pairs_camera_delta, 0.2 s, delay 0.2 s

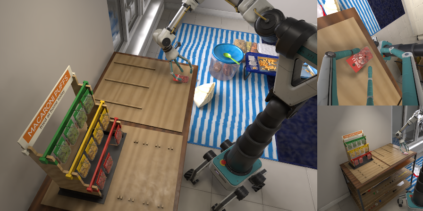R 162 -200 1382, 52 62 59, 22 56 -79, 74, tips 0 -44 199, 38 22 199, -38 22 199. Base. Camera 1020, 4 -62 -79

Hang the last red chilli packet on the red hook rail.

position x=-2 y=+14 z=+18 grip=-9 thumb thumb_x=+0 thumb_y=+5 thumb_z=+0 index index_x=-4 index_y=-3 index_z=+0 middle middle_x=+4 middle_y=-2 middle_z=+0 | base forward=+0 left=+0 turn_left=+0.0
